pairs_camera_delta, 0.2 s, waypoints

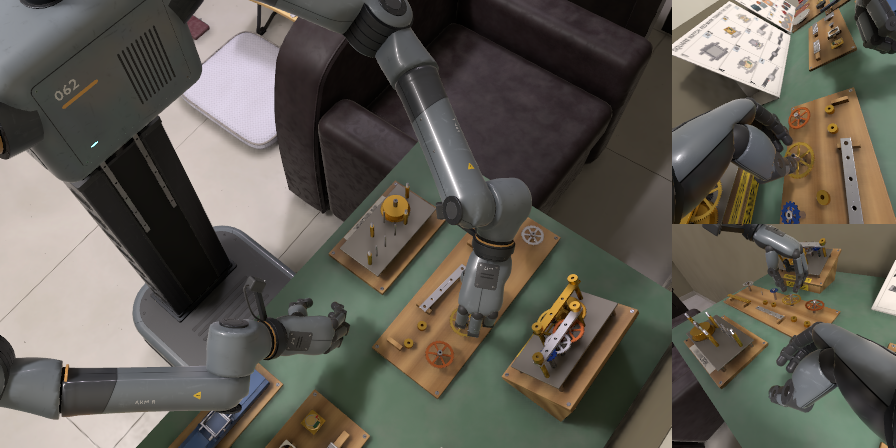R -26 147 1168, 12 -25 96, 96 29 -4, 30, tips 17 23 123, 26 70 125, 6 70 125, -15 71 121. L 225 151 1139, 6 50 86, 22 -85 48, 17, tips 17 -30 123, 25 -64 125, 6 -63 125, -13 -40 66. Base. Camera 1158, -7 -47 -88

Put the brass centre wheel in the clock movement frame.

R: position x=+0 y=+0 z=+0 rotation rx=+0.0 ry=+0.0 rz=-0.1 grip=+1 thumb thumb_x=+0 thumb_y=+0 thumb_z=+0 index index_x=+0 index_y=+0 index_z=+0 middle middle_x=+0 middle_y=-1 middle_z=+0 ring ring_x=+0 ring_y=+0 ring_z=+0 | L: position x=+1 y=+0 z=+1 rotation rx=+0.0 ry=+0.2 rz=+0.1 thumb thumb_x=+0 thumb_y=+1 thumb_z=+0 index index_x=+0 index_y=+0 index_z=+0 middle middle_x=+0 middle_y=+0 middle_z=+0 ring ring_x=+0 ring_y=+0 ring_z=-1 | base forward=+0 left=+0 turn_left=+0.0
